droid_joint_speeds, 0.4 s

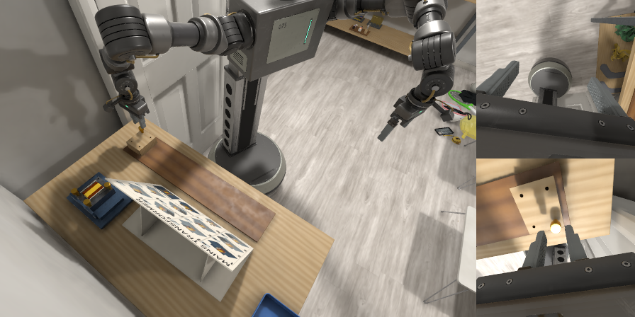R joints 143 57 80 127 45 0 -29, 6 -609 106, 0 0 -100, -93 -37 0, 30. L joints 118 -2 -120 63 -75 39 152, 611 70 279, 0 0 -100, 0 -100 0, 110. Torso joints 745. Base. Camera 785 -710 901, -45 36 -82, 54 84 7

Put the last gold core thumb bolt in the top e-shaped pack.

[-0.02, 0.11, 0.13, -0.05, -0.08, -0.10, 0.03, 0.72, 0.00, 0.00, 0.00, 0.00, 0.00, 0.00, 0.00, 0.00, 0.000, 0.000, 0.000, 0.000]
